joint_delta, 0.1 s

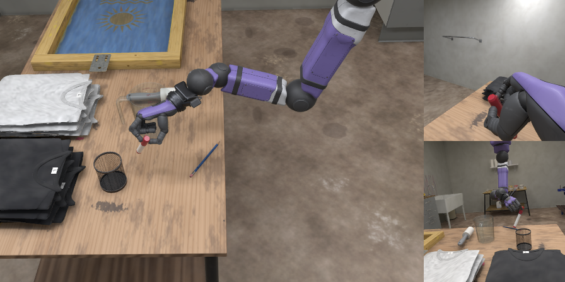R joints 7 11 101 -51 -37 54, 558 155 1025, 26 62 -74, 92 6 38, 0, tips 18 33 104, 19 62 105, 7 32 74, -8 29 68, -17 31 59. Torso joints 364. Base. Camera 350 974 1879, 2 -70 -72, -100 0 -3

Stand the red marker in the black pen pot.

R502506487536532568501t500502499i501495498m500499500r500500499l501499501 B500500500
